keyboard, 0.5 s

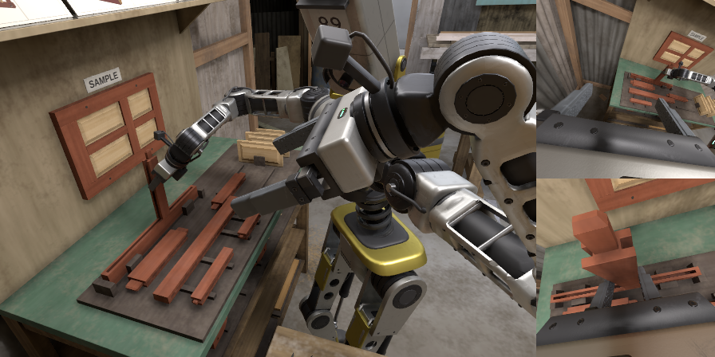R -365 531 894, -64 73 23, 34 0 94, 40. L -10 185 325, -78 52 35, 36 -10 93, 110. Base. Camera 1548, -3 51 86, 100 5 0

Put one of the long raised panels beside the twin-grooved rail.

R> d5 r5 s1 z20
